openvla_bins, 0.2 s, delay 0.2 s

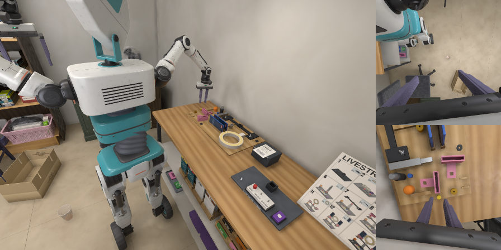R 126 -201 1421, -6 83 55, -98 5 -19, 33. L -732 -286 787, -6 83 56, -80 30 -53, 128. Base. Camera 720, 6 -83 -56

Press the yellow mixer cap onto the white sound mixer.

128 133 131 128 128 128 65 128 128 128 128 128 128 255 128 128 128
